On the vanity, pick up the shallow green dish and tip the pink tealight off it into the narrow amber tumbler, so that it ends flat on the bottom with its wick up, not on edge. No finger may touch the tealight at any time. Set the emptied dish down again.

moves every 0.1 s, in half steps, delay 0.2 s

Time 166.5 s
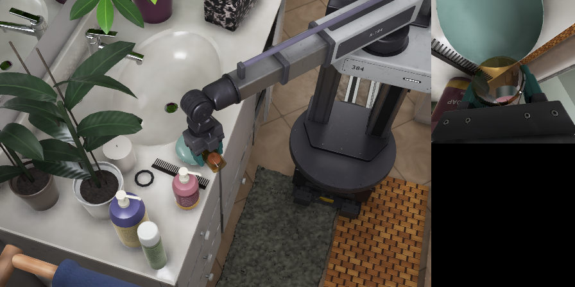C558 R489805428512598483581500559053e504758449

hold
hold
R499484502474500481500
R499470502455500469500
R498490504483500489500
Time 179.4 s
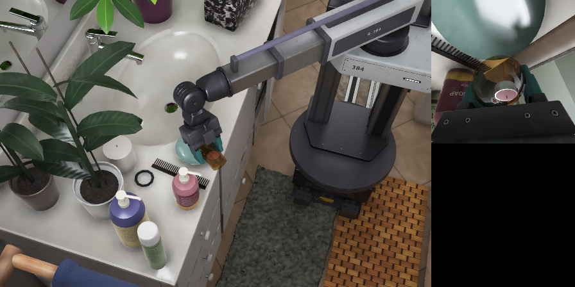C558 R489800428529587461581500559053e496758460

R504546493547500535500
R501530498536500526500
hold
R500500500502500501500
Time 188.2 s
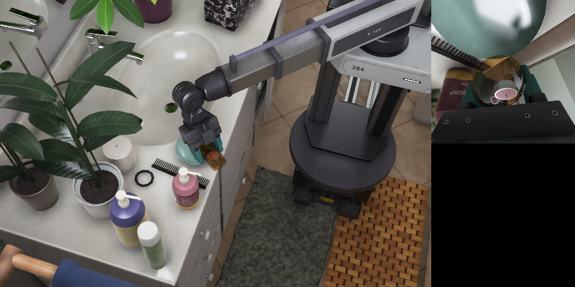C558 R489803428523592468581500559053e500758455

hold
hold
hold
R500496500495500497500
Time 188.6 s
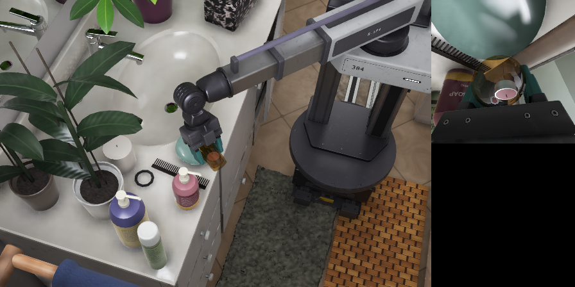C558 R489803428523592469581500559053e500758454

R500486500485500490500
R498462504463500473500
R495444504451500464500
R498482504485500490500
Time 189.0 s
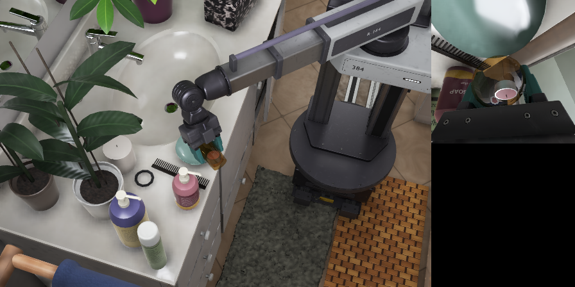C558 R489799428532584456581500559053e498758458

R502532496530500521500
R506544494541500529500
R501524498523500517500
hold
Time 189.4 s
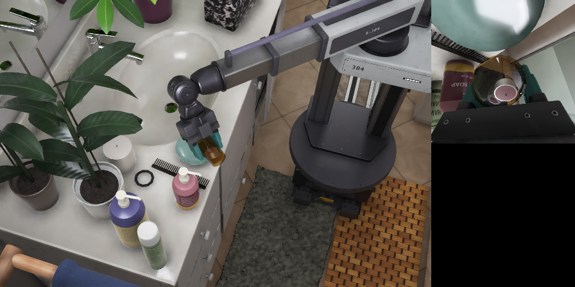C558 R489802427526590465581500559053e499758456

hold
hold
R500498500498500499500
R500492500493500496500
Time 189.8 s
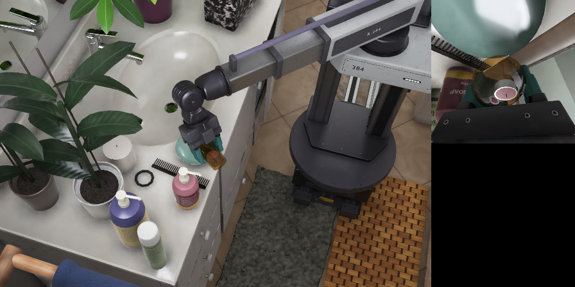C558 R489802428525591466581500559053e499758456

R499468502469500478500
R495446504453500465500
R496484503483500489500
R501532498530500521500
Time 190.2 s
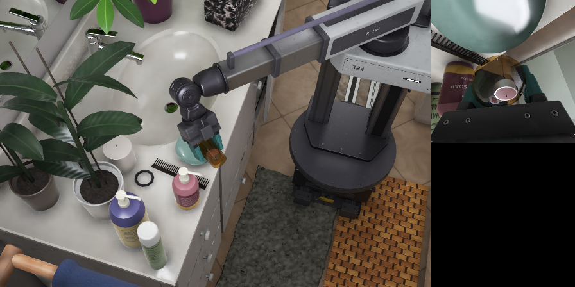C558 R489797428534581452581500559053e495758462

R506544494543500530500
R501524498524500518500
hold
hold
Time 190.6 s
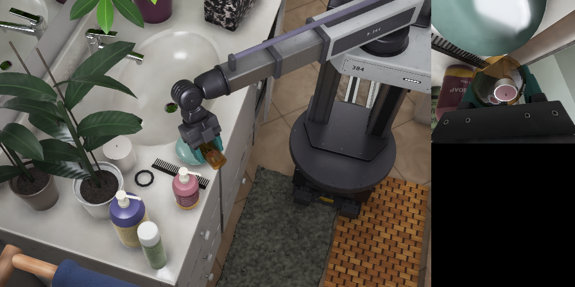C558 R489802427525591466581500559053e499758456

hold
R500504500
R500512500e500512500
R500520500e500520500
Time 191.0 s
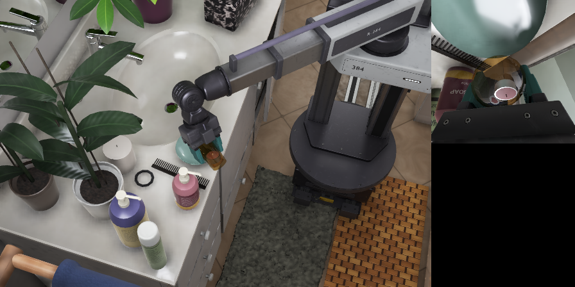C558 R489802427524591466581500559053e500758456

R500518500e500520500
Re500510500
hold
hold
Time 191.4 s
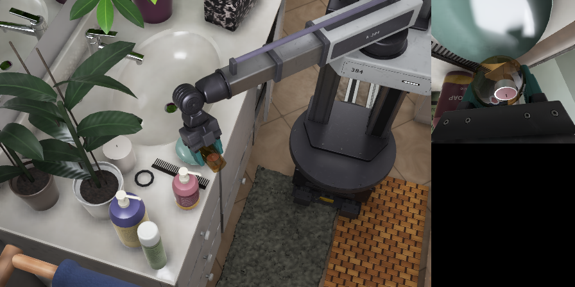C558 R489805427525591466581500559053e499761456

R484472525472500480500
R474450538455500466500
R501482498482500488500
R541534442531500522500
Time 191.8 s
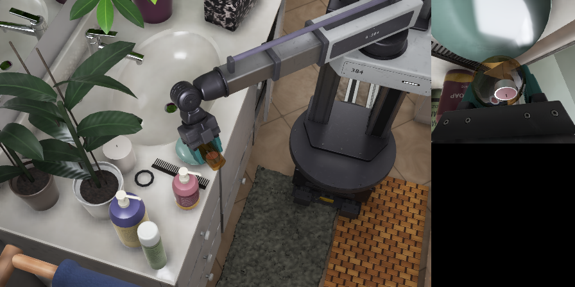C558 R487801431533582454581500558053e494761464

R537552449551500537500
R497532505536500526500
R479498530499500502500
R489478517475500484500
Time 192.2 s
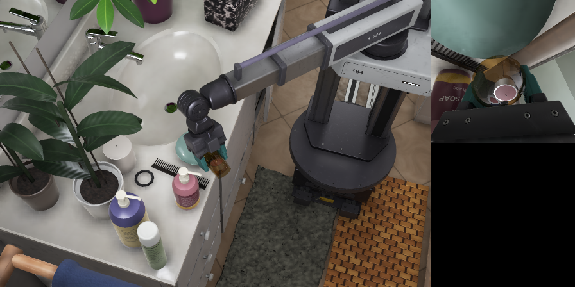C558 R491807426520594472581500558053e503761452

R498482504480500487500
R499500502498500499500
R501508498509500505500
hold
